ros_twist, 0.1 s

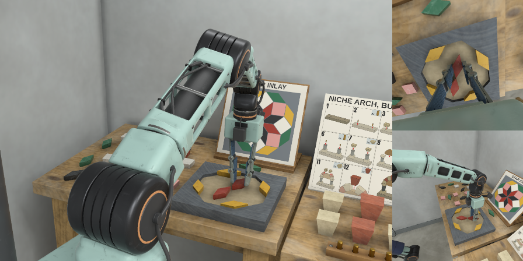R 672 138 53, 0 0 -100, 19 -98 0, 28. Base. Camera -364 -372 652, 78 50 -37, 55 -84 2

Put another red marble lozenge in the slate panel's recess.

twist: {linear: {x: 0.001, y: 0.001, z: -0.003}, angular: {x: 0.00, y: 0.00, z: 0.00}}
gripper: {position: 0.043}
cmd_vel: {linear: {x: 0.000, y: 0.000}, angular: {z: 0.00}}
